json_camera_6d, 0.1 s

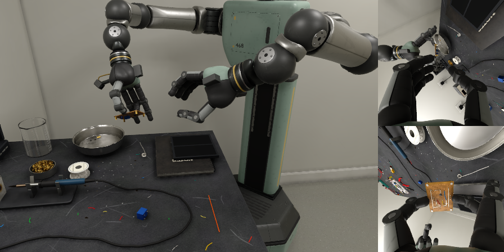R -163 -29 774, 19 97 -17, 29 11 95, 41, tips 0 -31 129, 23 92 138, 0 28 131, -23 87 141. L -16 -55 673, -77 27 58, 12 95 -28, 30, tips 0 24 145, 23 -23 146, 0 -23 146, -23 -23 147. Camera 433, 0 -90 -43
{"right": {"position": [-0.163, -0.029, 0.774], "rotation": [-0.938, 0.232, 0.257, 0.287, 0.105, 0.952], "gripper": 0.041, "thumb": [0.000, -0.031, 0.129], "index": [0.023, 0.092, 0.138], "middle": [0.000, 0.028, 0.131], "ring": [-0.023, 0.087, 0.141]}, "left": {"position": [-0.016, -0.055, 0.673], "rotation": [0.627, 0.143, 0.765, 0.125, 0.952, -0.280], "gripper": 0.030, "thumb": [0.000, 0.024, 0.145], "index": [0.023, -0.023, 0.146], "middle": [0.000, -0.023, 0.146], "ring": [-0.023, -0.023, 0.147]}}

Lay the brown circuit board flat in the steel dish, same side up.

{"right": {"position": [-0.174, -0.031, 0.776], "rotation": [-0.970, 0.209, 0.124, 0.144, 0.082, 0.986], "gripper": 0.027, "thumb": [0.000, -0.028, 0.128], "index": [0.023, 0.092, 0.137], "middle": [0.000, 0.022, 0.129], "ring": [-0.023, 0.087, 0.140]}, "left": {"position": [0.004, -0.051, 0.643], "rotation": [0.629, 0.143, 0.764, 0.126, 0.951, -0.281], "gripper": 0.030, "thumb": [0.000, 0.025, 0.145], "index": [0.023, -0.023, 0.146], "middle": [0.000, -0.023, 0.146], "ring": [-0.023, -0.022, 0.146]}}
